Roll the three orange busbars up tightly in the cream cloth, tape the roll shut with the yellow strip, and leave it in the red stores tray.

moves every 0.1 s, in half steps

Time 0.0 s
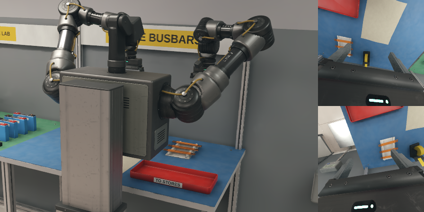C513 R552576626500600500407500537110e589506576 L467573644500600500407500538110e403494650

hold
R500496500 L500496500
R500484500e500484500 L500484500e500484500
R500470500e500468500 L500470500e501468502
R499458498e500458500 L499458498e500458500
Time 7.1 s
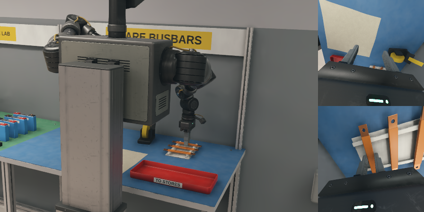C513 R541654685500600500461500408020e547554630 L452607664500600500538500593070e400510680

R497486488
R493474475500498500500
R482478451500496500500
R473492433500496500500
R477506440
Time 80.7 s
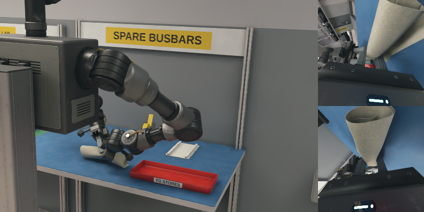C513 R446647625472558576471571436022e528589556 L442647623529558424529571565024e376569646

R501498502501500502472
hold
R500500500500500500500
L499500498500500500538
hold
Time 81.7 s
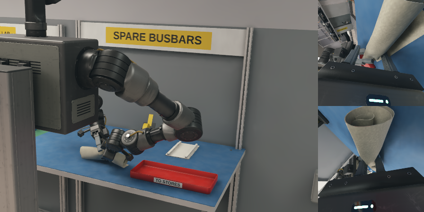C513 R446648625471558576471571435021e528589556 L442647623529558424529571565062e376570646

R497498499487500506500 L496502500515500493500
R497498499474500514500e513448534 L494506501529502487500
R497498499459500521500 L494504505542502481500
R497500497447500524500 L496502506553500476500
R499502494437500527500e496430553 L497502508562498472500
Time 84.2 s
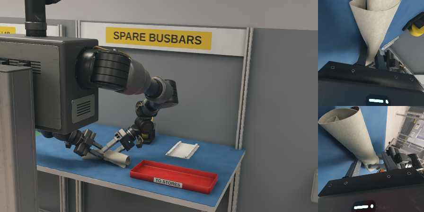C513 R444647622424558471471429435062e507568588 L443648627576558529529429564023e333593638

L499498498500500500490
R500500500502500499500 L500498500498500501490
R500502500515500493500 L501498497486500504490
R501504497529500487500 L501498497472500511490
R502504499544500482500e568490462 L500500496457500517500
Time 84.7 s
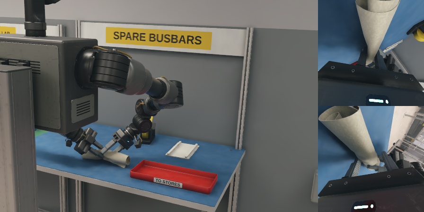C513 R444648622429567480467442426062e512568585 L443648626572566520533442574021e334588641

R505502502553500478500 L500500496449500523500
R504502505562500472500 L498500496438500528500e552428542
R503502507574500466500 L494500496426500534500
R502500510583500464500 L491498495418498538500
R502498508584500463500 L493494494418498538500
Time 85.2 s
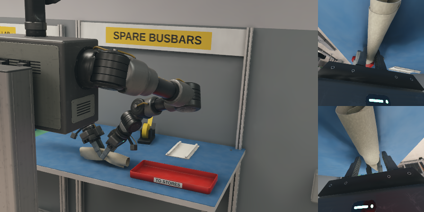C513 R445648624451581532460512409062e528567573 L442649624548581466542514590018e348572650

R501496506579500466500e519552450 L497492493424498535500
R501496506566502472500 L498496492436498529493
R500498504559502475500 L500494496444500526493
R501502502549500477500e489576448 L498496496453500522494
R503502503536502483460 L500496496465500516495
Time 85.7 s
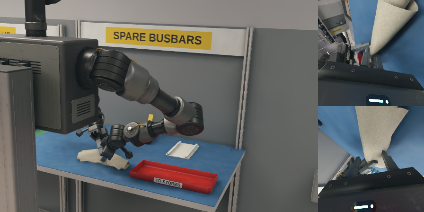C513 R445647625468562572469565431062e530584559 L442647624530562428530566569009e370570648

R505504506522502490460 L500496496481502507500
R503506507510502493460 L498496496492502502500
R500500509505502497460
R501496513504502500490
R504496514504502500490
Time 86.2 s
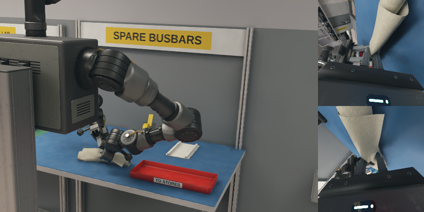C513 R445648624471559576472570435028e528589556 L442646625529559424528570565009e376570646

R503498512503502501490
R503498512503502501490
R502496514504502500490
R501496513504502498490
R501496513503502501490
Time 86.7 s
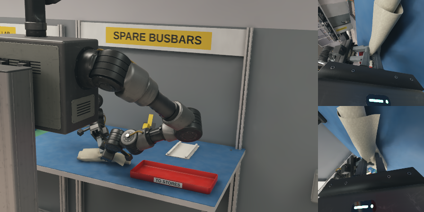C513 R445648624471559575472570434023e528589556 L442646625529559424528570565009e376570646

hold
hold
hold
R501496513504504500500
L497504488499502498535
hold
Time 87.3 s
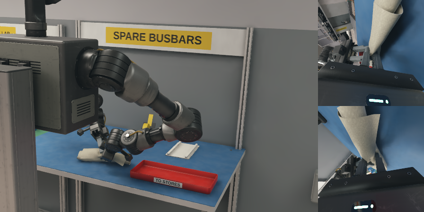C513 R445648624471559575472570434023e528589556 L442646625529559425528570566009e376570646

hold
hold
hold
L498506496
hold
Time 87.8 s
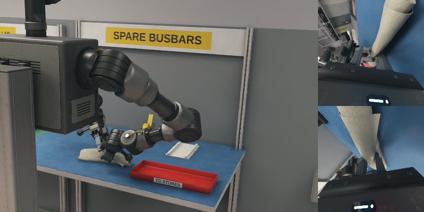C513 R445648625472559576471570435023e528589556 L442646624529558424529571565043e376570646

hold
hold
L497506499509502496500
L493504503520502491500
L488494512532500488500
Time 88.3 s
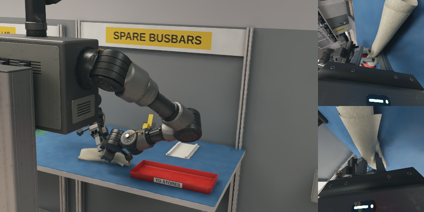C513 R445648626471558576471571435023e528589556 L441646624530562428531565569044e371570648

L481486520538500482500e409484527
L462486522528496476500
R501500497 L443496520518492472500
L432502520513492470500
L430504519511492471500
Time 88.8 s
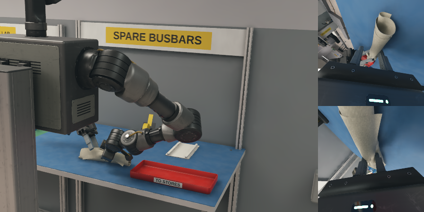C513 R445647626471558577471571436023e528590556 L432644629546569444538541583044e341571651

L431502518511490471500
L435502517512492473500
L460500509508496483500
L486500502502498495500
hold
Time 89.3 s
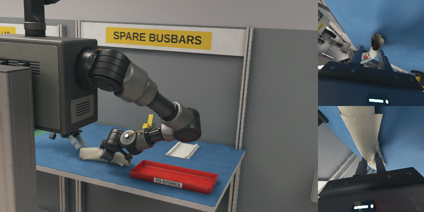C513 R445647626472558577471571436023e528590556 L417645633563562454540525588044e319573646

hold
L502500499
hold
R497496497 L500500500
hold
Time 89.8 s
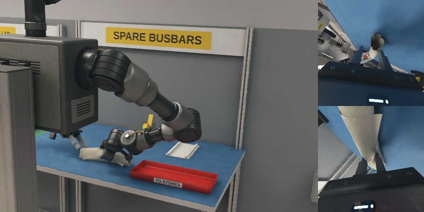C513 R445647626472558577471571436023e528590556 L417645634563562454539526588044e320573646

L502500499
hold
hold
hold
R500496500
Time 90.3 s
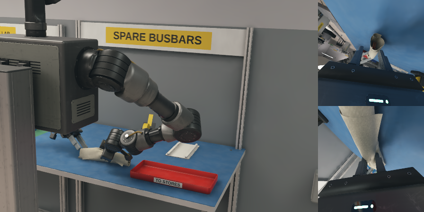C513 R445647626472558577471571436023e528590556 L417645634563562454539526588044e320573646

hold
hold
hold
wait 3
L477478497523496498500
L458460491548494495500e413462483
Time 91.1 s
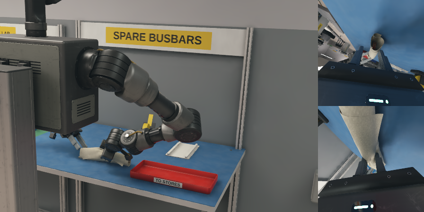C513 R445647626471558576471571436023e528590556 L416644633564565458539520590044e316572645

R497494497496500502500 L463462477560492492500
R496488495491500504500 L483472464562492491500
R499484498482500508500 L500480458560492492500
R502484499475498512500 L512486464558492493500
R502484499469498514500e512434541 L521492473557492494500
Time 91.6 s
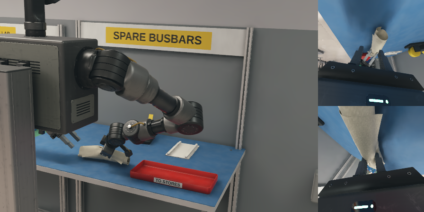C513 R445645625468565569467561428023e530582560 L412636625570571503532465588044e302573638

R501484497467500515500e508432545 L526494479552492494500
R498486496469500514500 L528498485546494494500
R497488495470500512500 L531502490540494495500
R500490496472500511500 L533504496538494496500
R501492497473498513500 L534504497538494496500
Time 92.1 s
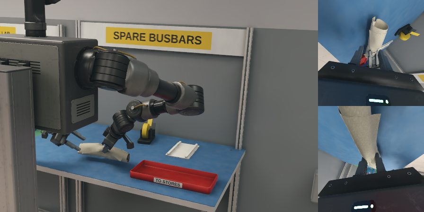C513 R444642625459577549461534414023e531569569 L420635621572560534525431568044e305600619

R501492497473500513500 L539506498540494495500
R500492496473500513500 L540508497541492494500e561598364
R498492496473500513500 L537508498542490496500
R498496496475500512500 L522504501530492497500
R499498498478500510500
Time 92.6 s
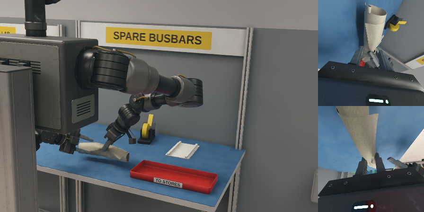C513 R444640624450582529459507409023e529563573 L429636620571544555520412544044e317622590

R500498500485500507500
hold
hold
hold
hold
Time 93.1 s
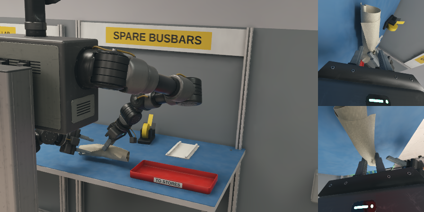C513 R444640624448582523459500409023e529562574 L429637620571542556519412543044e318623589

hold
hold
R500500500 L500500500
R500500500
hold
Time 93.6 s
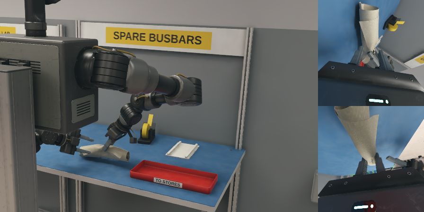C513 R444641624448582523459500409022e529563574 L429637620571542556519412543044e318623589

hold
hold
R500498500500500500490
hold
hold
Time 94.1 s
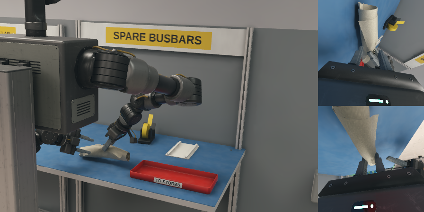C513 R444641624448582523459500409022e529563574 L429637620571542556519412543044e318623589

hold
hold
hold
hold
R476490511 L466502513496500502486
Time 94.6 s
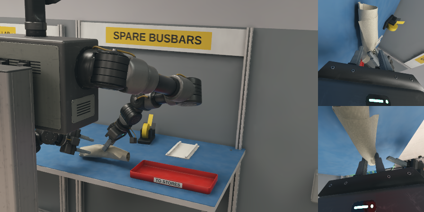C513 R444641624448582523459500409022e529563574 L429637620571542556519412543044e318623589

R450484525e464492536 L434506528495500503500
R433484535502500499500e447492548 L418506538493500503500
R425490539e440500547 L416506539492500502500
R422494541503500501500e433504546 L422506536492500502500
R420496541504500500500 L425506533493502503500
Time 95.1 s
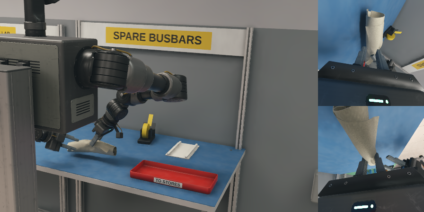C513 R427638633448582524459501409022e514562586 L409638629570548553521415548030e297607602

R419498540 L425506533494502505500
R417498540504500498500 L421506534493500503500
R416498543 L422506536493500503500
R415498544504500500500e412498534 L422506536493500503500
R417498540 L423506533493500503500
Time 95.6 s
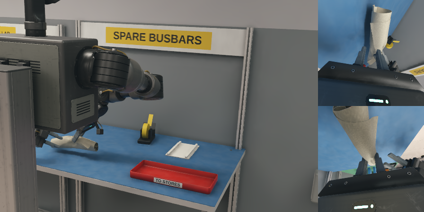C513 R404639645449582526460503409022e491563597 L388640639568553550524419554030e279584609

R426500536504502498500 L425504533493500503500
R448510526504502498500 L425504533493500503500
R470520516506500499500 L427506532493500503500
R490528507506500499500 L456502520
R502530504505500497500 L488498508
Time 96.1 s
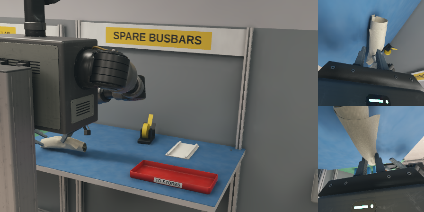C513 R391643652450582529459508409021e475566599 L369642647567558546526423559030e269567610

R512524516
R517514532
R517518536501500502500
R514524531
R513526523
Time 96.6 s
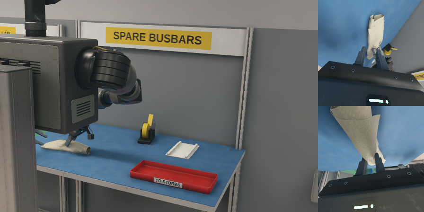C513 R394650659450581530460509409021e471569598 L369641647567558546526423558030e269567610

R509524516 L501500497
R506518508
R506516504
hold
R503516503500502496520
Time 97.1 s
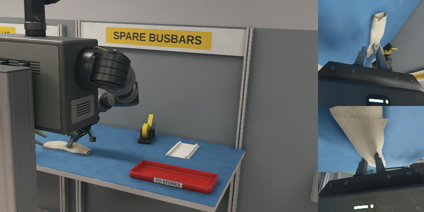C513 R395652661449581530460509409022e469571598 L369641646567558547526423558030e269567610

hold
R503512501
hold
R505504497
R515490493
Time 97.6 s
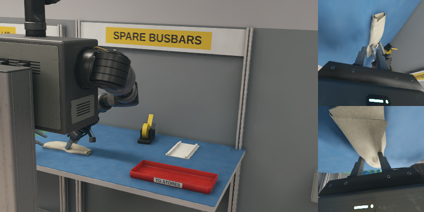C513 R395653661450581530459509409042e469571598 L369641646567558547526423558030e269567610

R523472487e544478504
R525458478507500497500e561470503
R526454466515500493500
R523454454522498490500
R518458452528500485488
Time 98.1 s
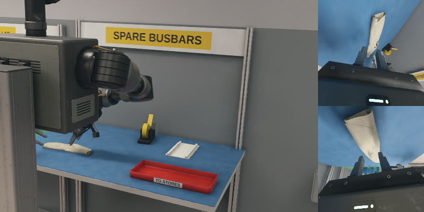C513 R402643654454580539460520411042e485565598 L370641647567558547526423558030e269567610

R510474451535502480500
R505490454538506473500e498500501
R500504452540508468500e468508506
R494512454541508465500
R494514454541510465500
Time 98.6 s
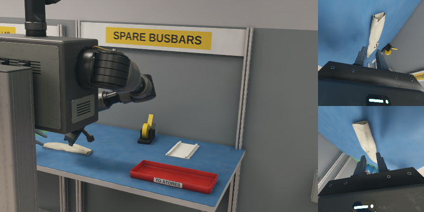C513 R403640641476570568466559427030e483566598 L370642647567558547526423558030e269567610

R494512454540510468500
R496506471526506479500
hold
hold
hold
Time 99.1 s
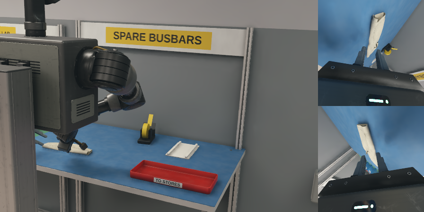C513 R403642635490558581474577442030e473573597 L369641647567558547526423558030e269567610

hold
R511506515497508495494 L502508519501494506494
R526514528493514490500 L502518539501486513500
R536518534490518487500 L504520547503482516500e524526520
R536516534490518487500 L503520545505482515500e527526521
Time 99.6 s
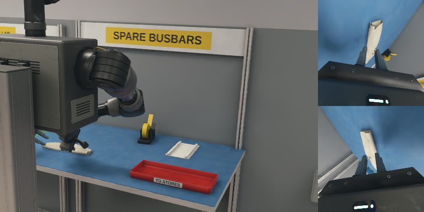C513 R407644640501562578473576440024e475581592 L370645653558562553527424560024e273571612

R532516531492518488500 L503520545505482515500e528528518
R530516528492516488500 L501520541502484514500e529530515
R517516518495510494500 L501518526502490508500
R507518510 L501518513
R503516505 L503518505
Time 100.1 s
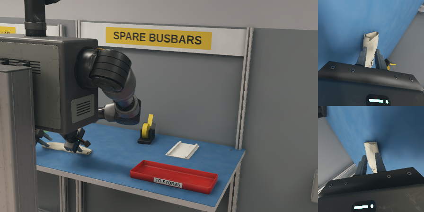C513 R413649646514566574472574439024e471586590 L371650662546566560527425561024e278577615

R504516505 L504518505
R508512512 L508512512
R509504520e497480512 L509504520
R511500524 L511502524
R510500522 L512500525
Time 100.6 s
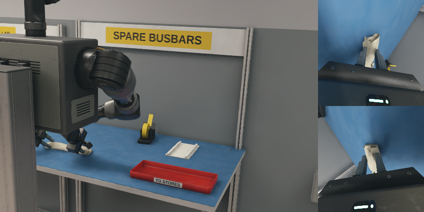C513 R415651650514566574472574439024e471582592 L372652666546566560527425561024e281579617

R508492516 L507492519
R505484511 L504484509
R503482505 L503482503
R503484503 L503484501
R502490504 L500490500
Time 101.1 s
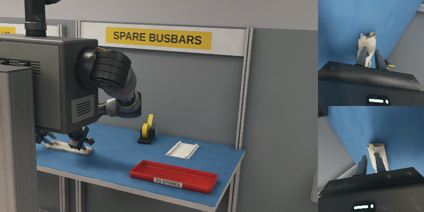C513 R416648653514566574472574439024e472581593 L374649668546566560527425561024e281578618

L500496500
R500500500
R502500499500500500476 L500500500500500500476
hold
hold
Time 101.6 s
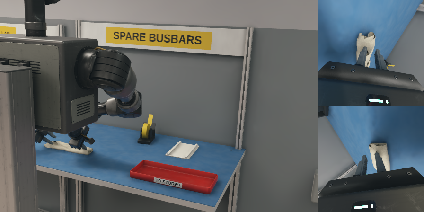C513 R417648653514566574472574439020e472581593 L374649669546566560527425561020e281578618

hold
hold
hold
hold
hold
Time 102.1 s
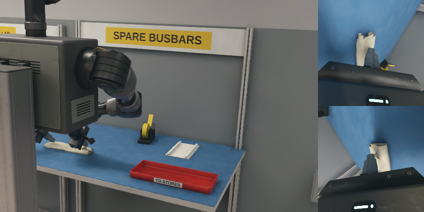C513 R417648653514566574472574439000e472581593 L374649669546566560527425561000e281578618

R496494491 L497492493
R491488484498500501540 L498486486497500503540
R488488492487496510540 L508488488485498511540e513472534
R489492505477492522540 L522492496473496519540e543462568
R490496511473490528540 L528492504469494523536e570458589
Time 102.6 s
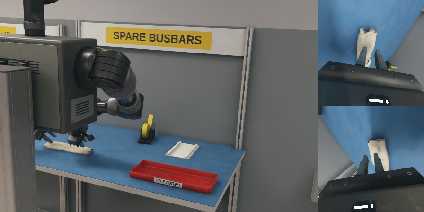C513 R414645652506573568469566432025e475582592 L375646666541574553531434568031e284573625

R490496511470490529527 L526494508466492527500e591456597
R486494509468490530500 L521492508464492528500e605452595
R486496509465492529500 L514492507462494528500e607458579
R491502509458494528500 L510498507454496530500e605460566
R497506508451498527500 L507506506449498528500e601466552
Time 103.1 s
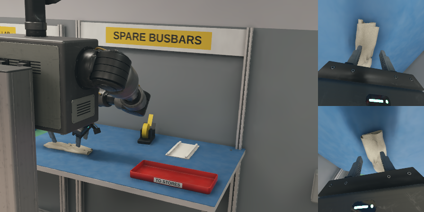C513 R411645654480589540461531413052e478578594 L381645668518595525539469587052e309562646

R503510507447500524500 L508510507446498527500e604468544
R502508504460500518500 L504506505461498520500e580472531
L502498504482500508500
R498498496496500502500 L499498498
hold
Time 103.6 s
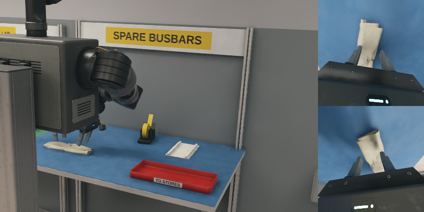C513 R411647656467593515459500409052e470572597 L382647669505600498541500591052e325556653

hold
hold
hold
R503502501 L501502502
hold
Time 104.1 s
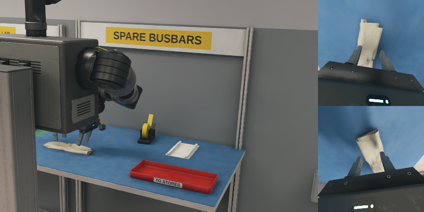C513 R411647656467593515459500409052e470572597 L382647669505600498541500591052e325557653

R500500500 L500498500
hold
hold
R519506484500500500480 L499504503502500504477
R533514472 L497508503503500507500e518494505
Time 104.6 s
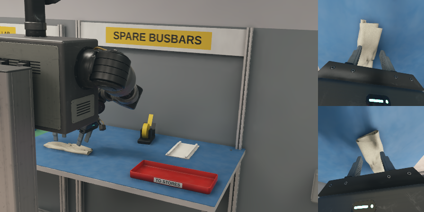C513 R413647654468593515459500409052e472573597 L381647669504600498541500591048e325557653

R527520477 L499510503e516488506
R510520489 L503510501e508492503
R498520496 L497514499e504504500
R496520500 L496514500e502506499
R498514501 L498512501
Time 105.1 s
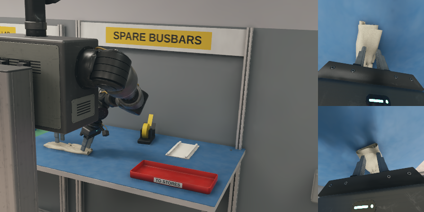C513 R416653651467593515459500409032e476577594 L381650670502600499541500591029e328556654

R502510499 L502510499
L502506499
R501500497500500500492 L501504497
hold
R497500497500500500490
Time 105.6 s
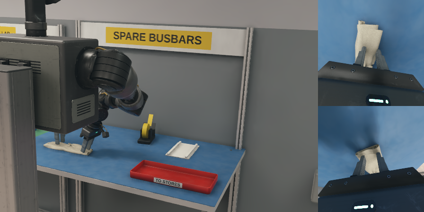C513 R416654651467593515459500409028e475578594 L381652670502600499541500591029e328557654

R497500495500500500490
R498500492500500500490
R498500492
R497500493500500500494
R496500491500500500494
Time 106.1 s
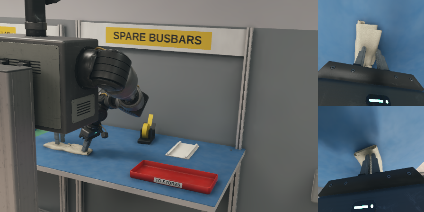C513 R415654649467593515459500409002e476579594 L381652670502600499541500591029e328557654

R496500491
R497500493
L500500500
R499500498
hold
hold
